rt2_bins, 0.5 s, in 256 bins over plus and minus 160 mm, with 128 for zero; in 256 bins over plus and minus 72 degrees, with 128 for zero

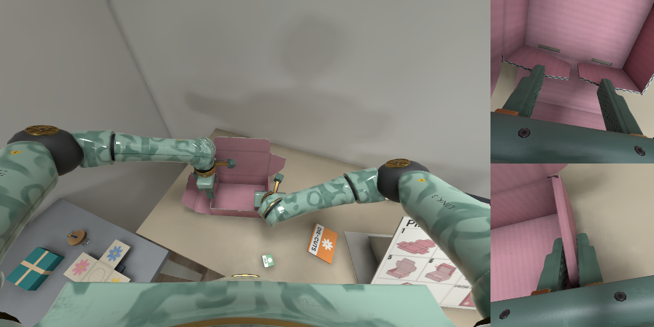R 436 -89 36, 65 -4 -76, -7 -100 0, 13. L 436 129 76, 0 -1 -100, -100 2 0, 60. Base. Head 0 52. Camera 118 0 633, 62 0 -78, 1 -100 0

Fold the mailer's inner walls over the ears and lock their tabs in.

0 128 126 116 128 127 128 235 128 128 128 128 128 128 115 128 128 128 128 128
